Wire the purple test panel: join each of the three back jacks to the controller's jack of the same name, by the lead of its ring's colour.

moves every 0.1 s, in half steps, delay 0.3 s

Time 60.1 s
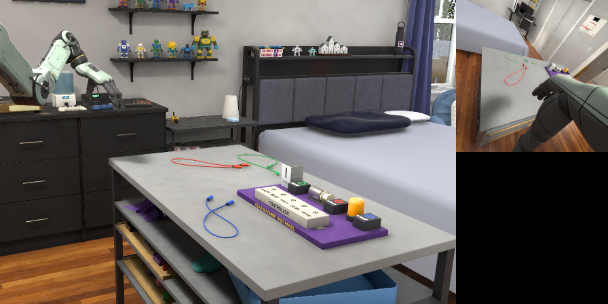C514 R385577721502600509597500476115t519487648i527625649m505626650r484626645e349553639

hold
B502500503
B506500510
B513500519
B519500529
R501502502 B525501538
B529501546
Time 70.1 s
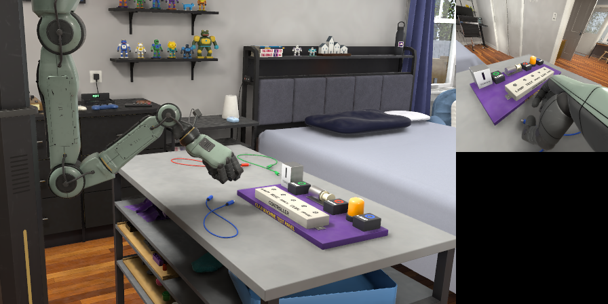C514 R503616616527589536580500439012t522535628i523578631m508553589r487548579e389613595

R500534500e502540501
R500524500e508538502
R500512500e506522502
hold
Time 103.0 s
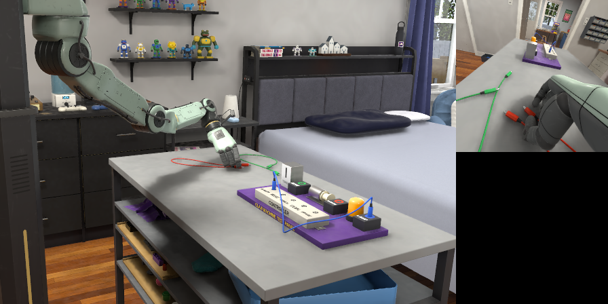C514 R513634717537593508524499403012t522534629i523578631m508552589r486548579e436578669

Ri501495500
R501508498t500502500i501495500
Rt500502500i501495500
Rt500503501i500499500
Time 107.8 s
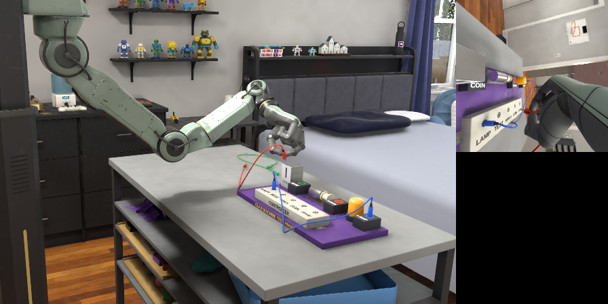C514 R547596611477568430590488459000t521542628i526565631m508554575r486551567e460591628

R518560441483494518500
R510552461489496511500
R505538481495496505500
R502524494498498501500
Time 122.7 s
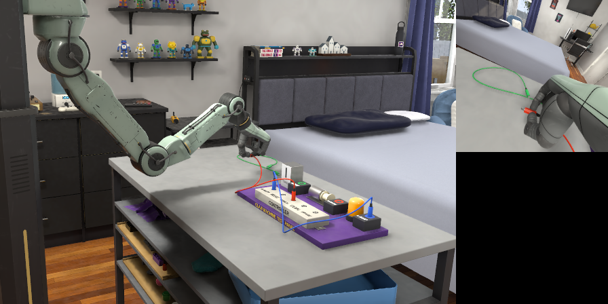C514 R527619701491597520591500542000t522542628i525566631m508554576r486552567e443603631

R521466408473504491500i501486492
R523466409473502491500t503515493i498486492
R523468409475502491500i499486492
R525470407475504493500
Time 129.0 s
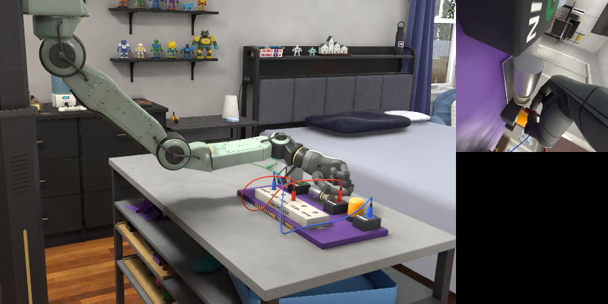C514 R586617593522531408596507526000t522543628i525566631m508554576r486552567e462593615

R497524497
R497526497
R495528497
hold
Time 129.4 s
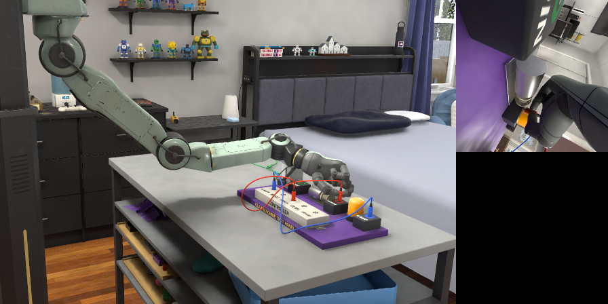C514 R586618594523531408596506526000t521544628i525566631m508554576r486552567e462593615

hold
hold
hold
hold
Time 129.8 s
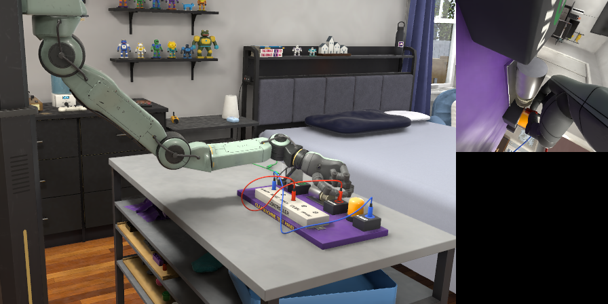C514 R586618594523531408596506526000t520544628i525566631m508554576r486552567e462593615

hold
R497510497
R494502498
R494498498
R496496499t504520488
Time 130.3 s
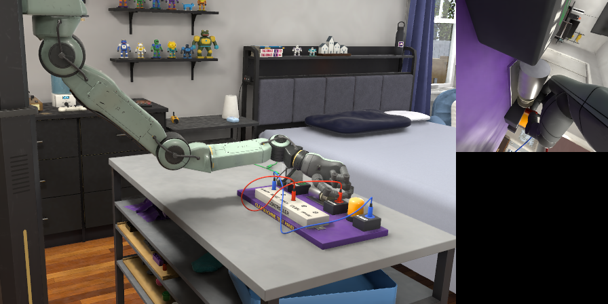C514 R586619594523531408596506526000t520544628i525566631m508554576r486552567e462593615

R496496499
hold
hold
R498498499500500500500
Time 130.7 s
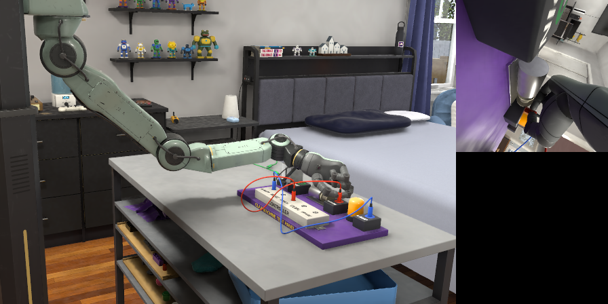C514 R586618593522531408596507526000t522543628i525566631m508554576r486552567e462594615

hold
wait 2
R500498500
hold
hold
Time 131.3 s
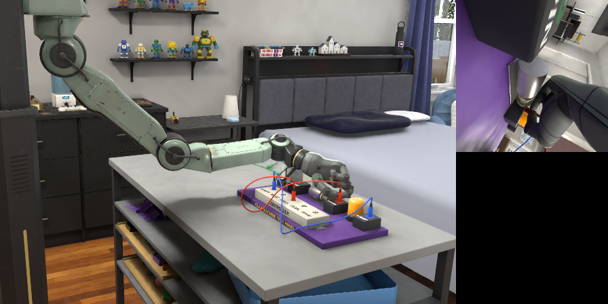C514 R586618593522531407596507526000t522543628i525566631m508554576r486552567e462593615

hold
R498498499t501515492i503485491
R496498499t500504498i501495498
Rt500499500i499500500
R496500501499502502500i499500500
Rt500499500i500500499
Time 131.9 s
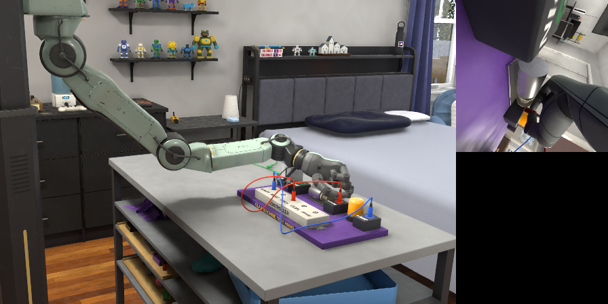C514 R586618593522531408596507526000t522543628i525567632m508554576r486552567e462593615

Rt500499500i500500499
Rt500496500i500503499
Rt500493500i499508499m500499505r500498504
Rt500495500i499508499m500498508r500497507
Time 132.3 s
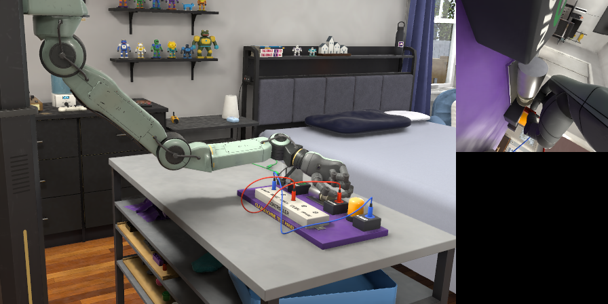C514 R586618594521531407597508525001t522541629i524568632m508554576r486552567e462593615

R500500500t500499500i500504500m500498509r500497508
Rt500502500m500500507r500499507
Ri500499500m500501505r500500505
Rm500501503
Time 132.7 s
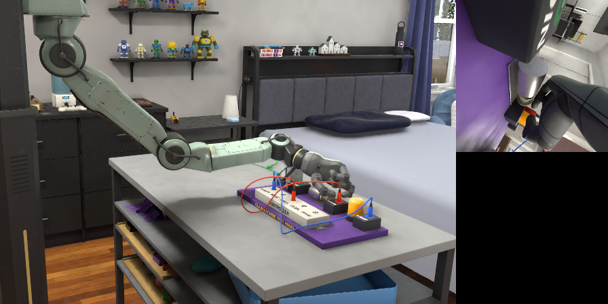C514 R586618593521531407597508525009t522536629i523576631m508552582r486549573e462593615

R498494508
R495482517502500501500m500500501
R492458531509498505500
R487436540516498509500t500497500i500502500
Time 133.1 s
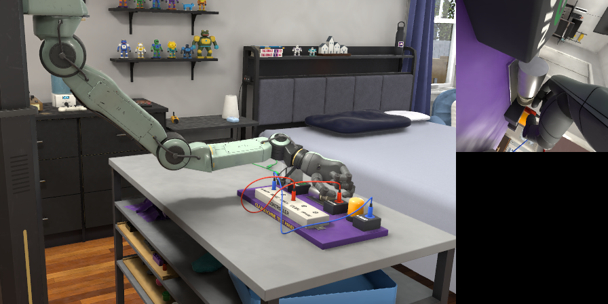C514 R586618593521531407597508525008t522538629i524576631m508553589r486548579e462593615

R481426547526500511500
R477426554532502513500
R475436568532502513500
R472450581530502510500
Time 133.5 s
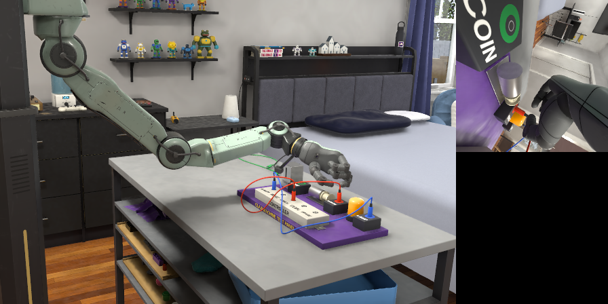C514 R583608601521540411596510527009t522536629i524577631m508552589r486549579e463592618

R467468591527504507500
R466482596526504505500
R466492596522504504500
R466500594520504503500
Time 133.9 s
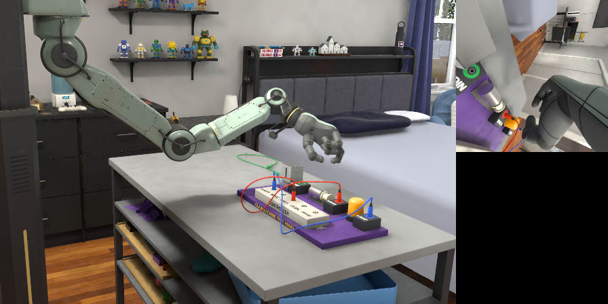C514 R578596617517561423595510529011t522535629i524578631m508552589r486549579e466586624

R468508595520504503500
R468514595520504503500
R469520593518504501500
R469526593518502501500
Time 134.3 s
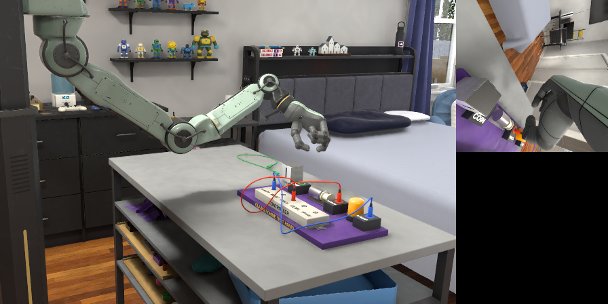C514 R570596639513573433596508528011t522535629i524578631m508552589r486549579e464584633

R469530591518502501500
R470534589518504501500
R470540587518502501500
R471544585518502501500
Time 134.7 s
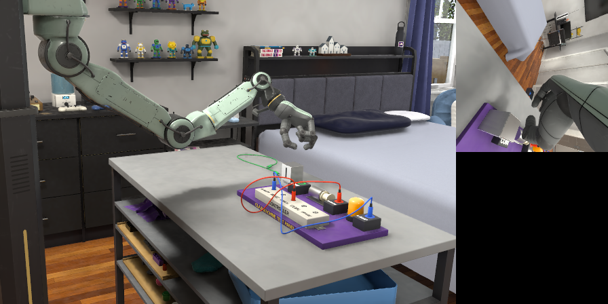C514 R563601661511582444596505527011t522535629i524578631m508552589r486549579e461582640

R471548583518502501500
R474550582516502500500
R475558578516502500500
R477558568515502500500
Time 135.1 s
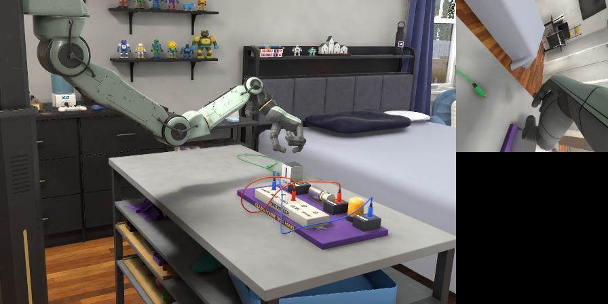C514 R557611681509589455597502525011t522535629i524578631m508552589r486549579e457582646

R486548546510502501500
R493536525506500500500
R497522510504500499500
R499512502
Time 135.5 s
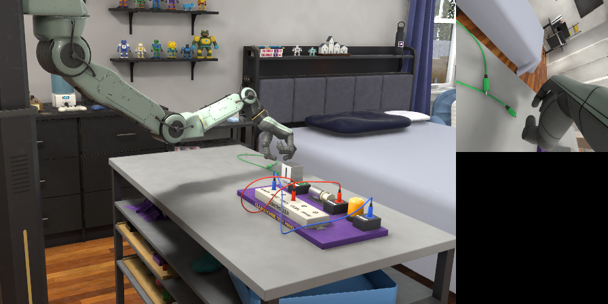C514 R552622696508593464597500523011t522535629i524578631m508552589r486549579e454582650

hold
hold
hold
hold
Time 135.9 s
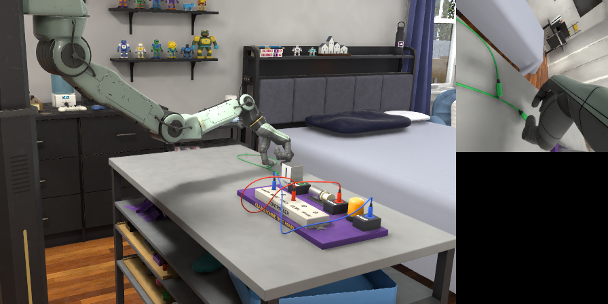C514 R551628699508594466597499523011t522535629i524578631m508552589r486549579e453582651

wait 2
R499508498
R499514496
R502520494
R501522496500498500500
R501522498
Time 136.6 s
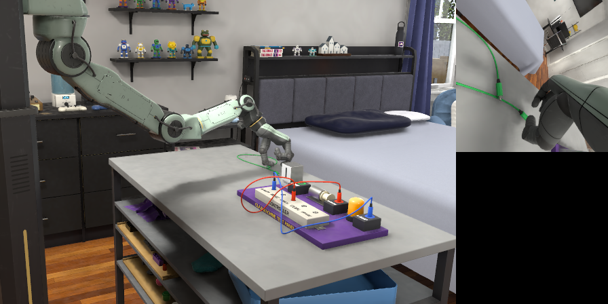C514 R551629699508594467597499523011t522535629i524578631m508552589r486549579e453582650

R500518500t500502500i500498500
R500512500t500505500i500495500
R500510500i500495500
R500506500i501495500
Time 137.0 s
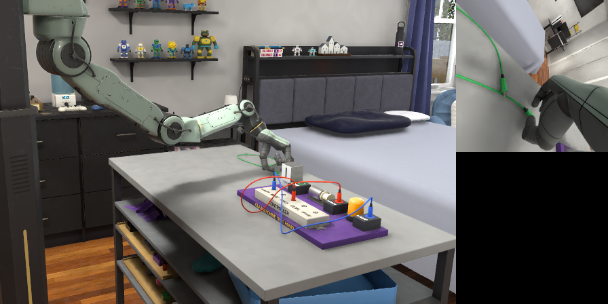C514 R551633698508594466597500523011t522535629i524578631m508552589r486549579e453583650

R498506499i501495500
Rt500501500i501495500
Rt500502500i500495500
Rt500499500i500496500
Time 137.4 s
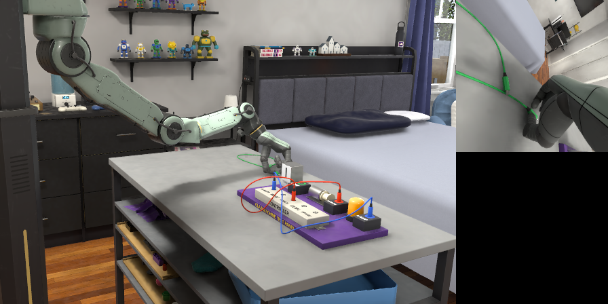C514 R551635698509594467597499523003t522540629i524572631m508552589r486549579e453583650

R498504499t500499500i500500501
R498500499t501505497i501496498m500500499r500500499
R498494499t502512495i502492495m500500496r500500496
R500486500t502515493i502488493
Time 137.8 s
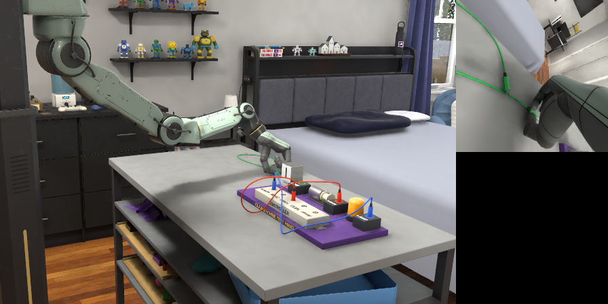C514 R551635698509594467597499523001t522540629i525567630m508552589r486549579e453583650

R499480502t501510496i501491495m500500496r500500496
R500480500t501506497i501495497m500500496r500500497
R500482500m500500496r500500497
R500490500m500500496r500501497
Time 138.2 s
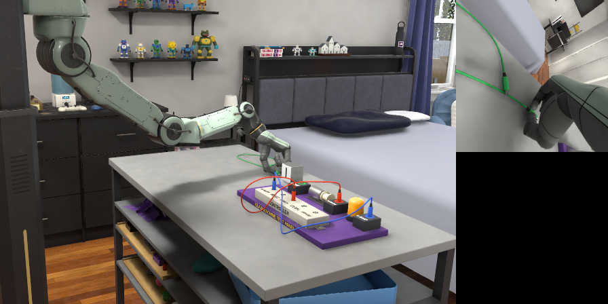C514 R551634698509594467597500523000t522541628i525567630m508553586r486549576e453583650

Rm500500496r500501497
hold
Rm500501497r500501497
R499500498
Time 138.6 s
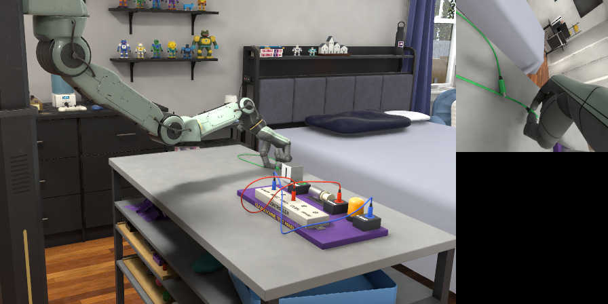C514 R551630698509594467597499523000t522541628i525567630m508553581r486549572e453583650

R490498491500492500500
R482496481500484500500m500501499r500501499
R473496470499476502500
R465496462499470502500t501508496i502492495
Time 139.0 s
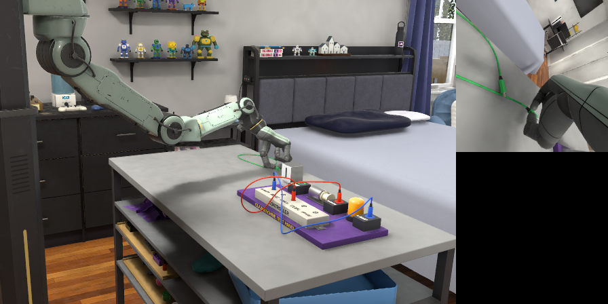C514 R551630698509594467597499524000t522541628i525567630m508554577r486550568e452585649

R463496459500466500500t501510495i502491494
R464496457499466502500t501512495i502489494
R464498457499464502500t502513494i502488493
R466498458499464502500
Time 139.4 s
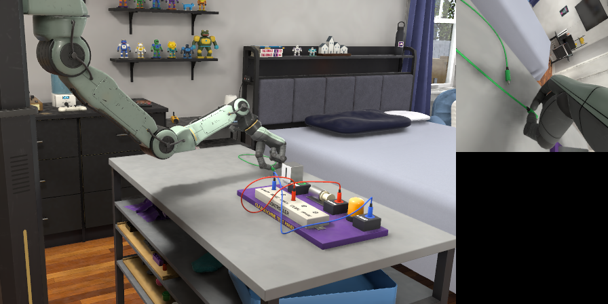C514 R545629692514594469592500540001t522541628i525567630m508555576r486551567e447595641

R467498462499464502500t502515493i503486492
R471496463501464502500
R472498466501464502500
R475498469499464502500
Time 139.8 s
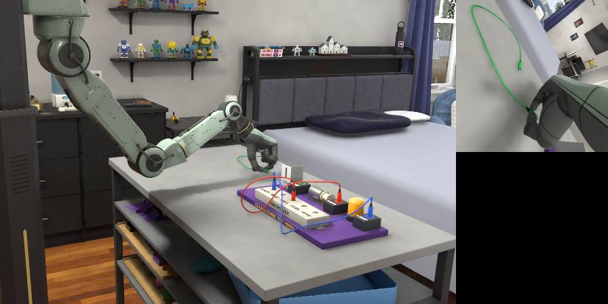C514 R537628682523594474575500566000t522541628i525567630m508555576r486551567e438607628

R479500471499464502500
R482500474499464504500
R485500479499464504500
R486500484499464502500
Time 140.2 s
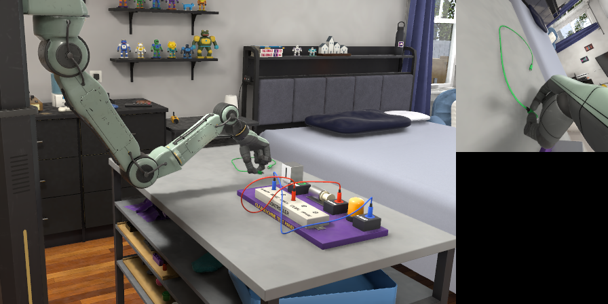C514 R531627676529594482554500584000t522542629i525567631m508555576r486551567e435611620

R489500489499464502500
R494500492499464502500
R499502498501464502500
R501502504501464502500
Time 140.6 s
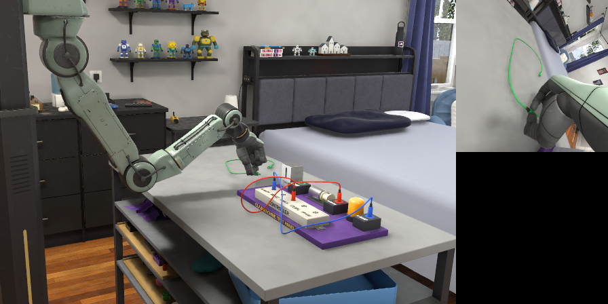C514 R527627672532594490529501596000t522542629i525567631m508555576r486551567e436612616

R506502510499464502500
R508502517499464502500
R512502524499464502500
R517504529499464502500
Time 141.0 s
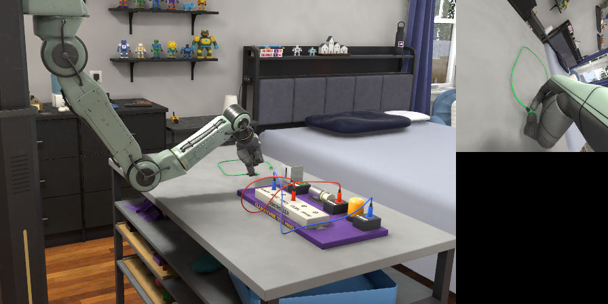C514 R527628672533594499501501600000t522542629i525567631m508555576r486551567e442609615

R521506537502464501500
R525508544502466501500
R529512547500468500500
R529514547500470500500
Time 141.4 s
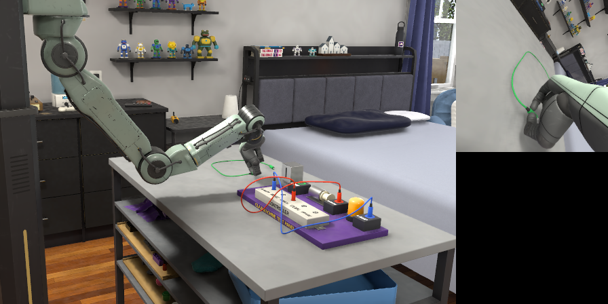C514 R530629678531595508473501596000t522542629i525567631m508555576r486551567e452602618

R526514542500476500500
R519514530500484500500
R511512520500490500500
R506508510
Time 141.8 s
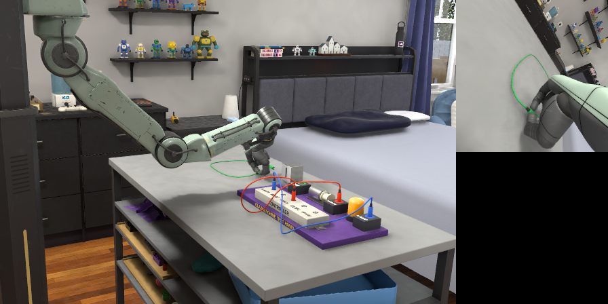C514 R536632689528595515451501587000t522542629i525567631m508555576r486551567e463589625

R501504504t502509496i502491495
Rt500502499i500498499
Rt500499500i500501500
hold
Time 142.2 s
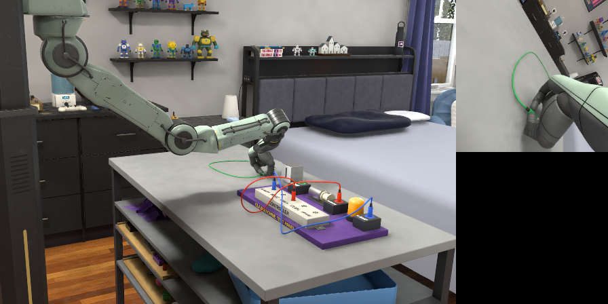C514 R539634693526595517445501584000t522542629i525567631m508555576r486551567e466585627

Rt500498500i500501500
Rt500498500i500501500
Rt500496500i499505500m500500501r500500501
Rt500493501i499509500m500499506r500498506
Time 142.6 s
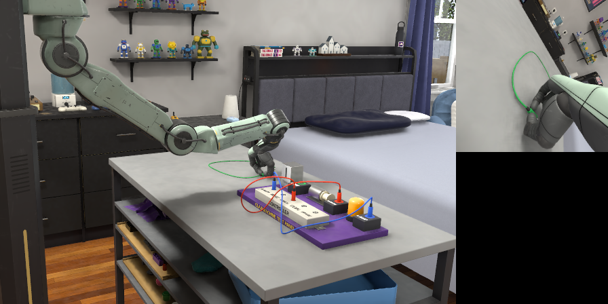C514 R539634693527595517445501584002t522541629i525568631m508555576r486551567e465585627

Rt500495500m500500507r500499506
Rt500498500m500500507r500499507
Rm500499506r500499506
Rm500499505r500499505
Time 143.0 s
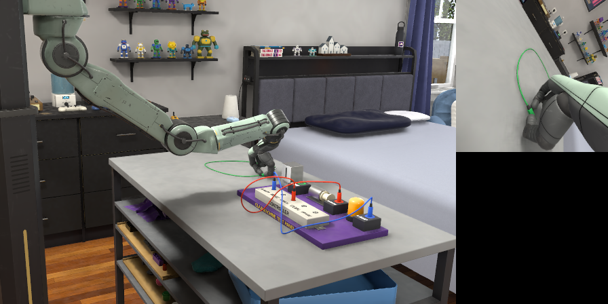C514 R539634693527595517445501584011t522535629i524575631m508554580r486550571e465585627

Rm500499504r500499503
hold
R500498500
R500496500
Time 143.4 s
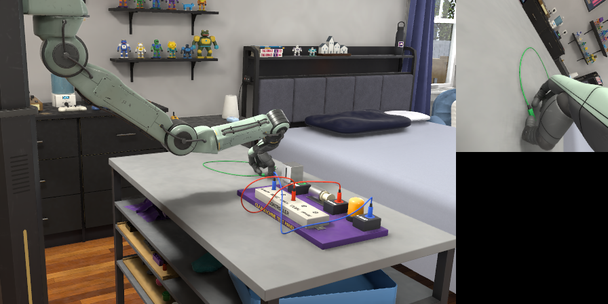C514 R539634693527595517445501584012t522534629i524578631m508553588r486549579e465585627

R500490500
R500482500
R500474500
R500470500
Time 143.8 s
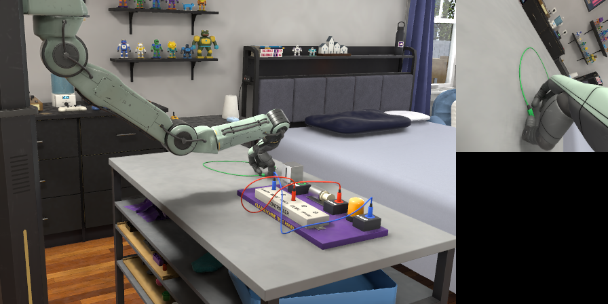C514 R539634693527595517445501584012t522534629i524578631m508552589r486548579e465585627

R500472500
R500484500
hold
hold
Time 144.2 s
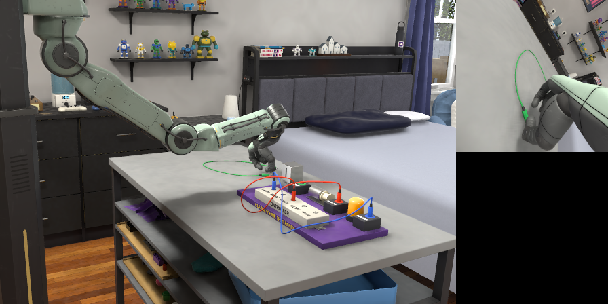C514 R539628693527595517445501584012t522534629i524578631m508552589r486548579e466584627

R500500500505514503500
R500500500511534507500
R498502499514552510500
R500500500518566511500
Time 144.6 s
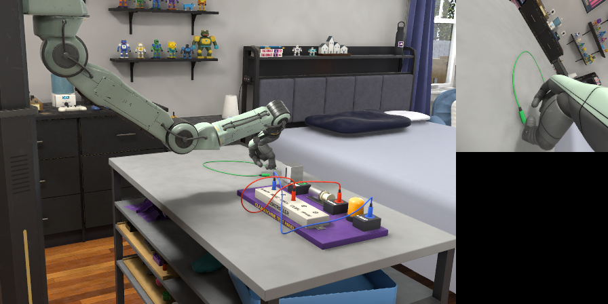C514 R539627693527595517446500584012t522534629i524578631m508552589r486548579e465585627

R500500500522572512500
R498500499522572512500
R498500499520568512500
R499500502518566511500
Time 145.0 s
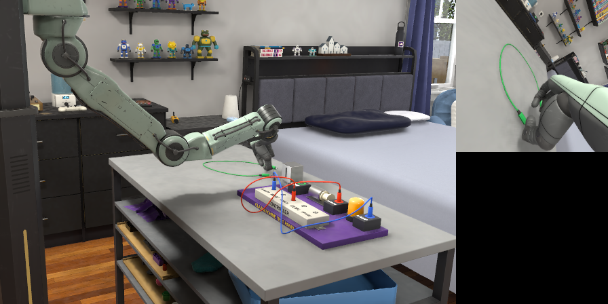C514 R539627693526595517487486598012t522534629i524578631m508552589r486548579e454598622

R500502500516562509500
R500502500516560509500
R500500500516558509500
R499500502514554508500
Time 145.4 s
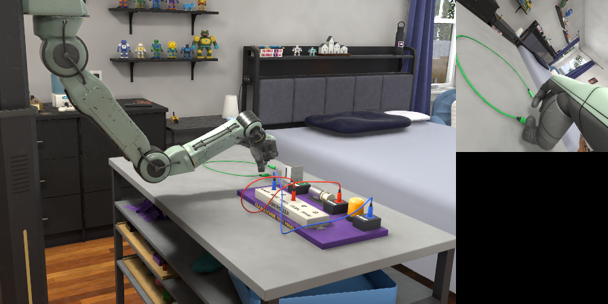C514 R539627693526595517539474588012t522534629i524578631m508552589r486548579e442608620

R500502500512552508500
R500502500512552509500
R499500502514552510500
R499500502514552508500
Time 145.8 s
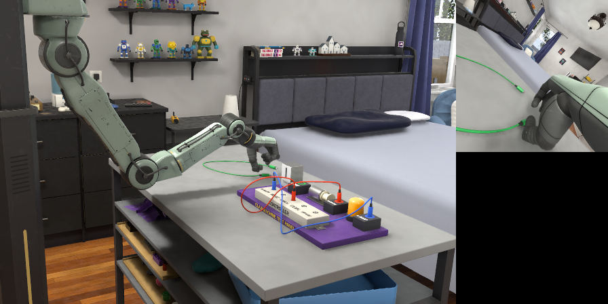C514 R539627693526595518573468560012t522534629i524578631m508552589r486548579e434612621

R500502500512554509500
R500502500512556509500
R500500500514558510500
R499500502516562510500
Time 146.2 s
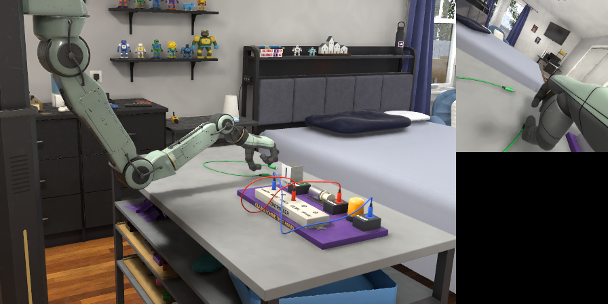C514 R539627693526595518591469529012t522534629i524578631m508552589r486548579e431612624

R499500502517564513500
R500500500517568513500
R500500500517572515500
R499500502517572515500
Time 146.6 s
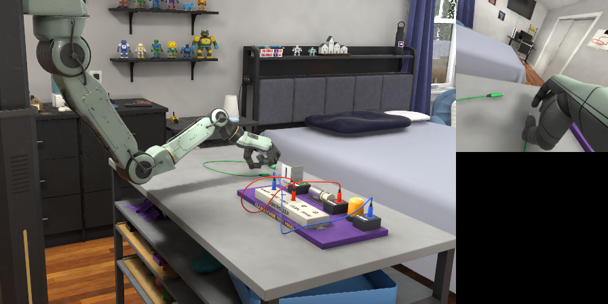C514 R539627693527595518596476483012t522534629i524578631m508552589r486548579e432609631

R500500500519574515500
R500500500519572515500
R500498500515564512500
R498498501511554511500
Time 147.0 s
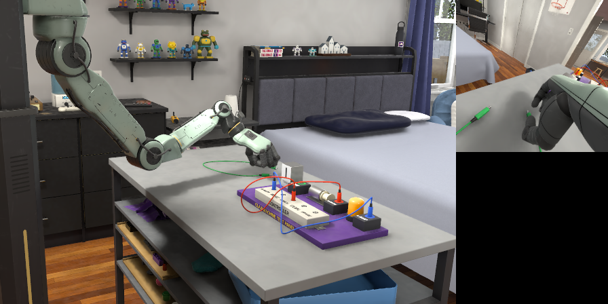C514 R539627693527595518570493429012t522534629i524578631m508552589r486548579e441597645

R495502505503538503500
R494506509493524494500
R491508510489516493500
R494504509493512494500
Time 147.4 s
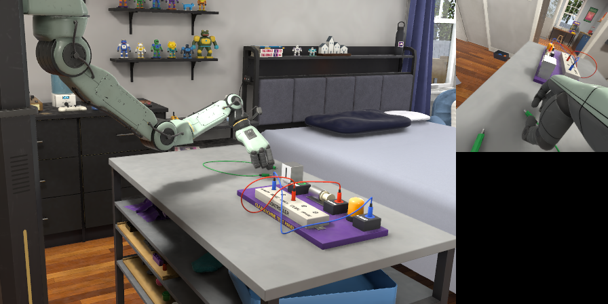C514 R539627693528595516531507405012t522534629i524578631m508552589r486548579e449584653

R497502503497506497500
hold
R500500500
hold
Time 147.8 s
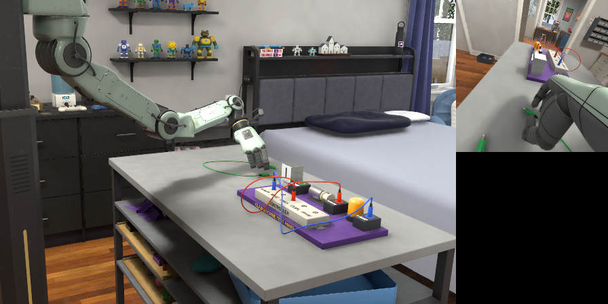C514 R537628695534594508521501402012t522534629i524578631m508552589r486548579e449580657

hold
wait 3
R502506492500498500500
R502514486
R502520486500496500500
